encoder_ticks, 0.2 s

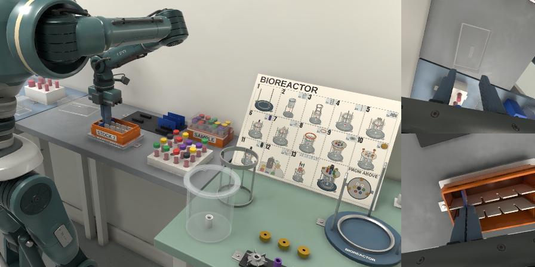R joints 91 20 -120 111 -100 62 -86, 350 -52 58, -1 0 -100, -1 -100 0, 1. L joints 106 46 -112 101 -81 78 -28, 467 216 201, 0 0 -100, -99 -16 0, 40. Torso joints 487. Base. Camera -475 -871 578, 79 42 -44, 49 -87 5
3087,2273,686,3311,915,2755,1066,1,3257,2568,774,3203,1129,2936,1729,40,487,0,0,2048

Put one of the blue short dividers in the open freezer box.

3080,2273,686,3307,910,2753,1065,0,3258,2568,775,3202,1131,2937,1728,40,486,0,0,2048
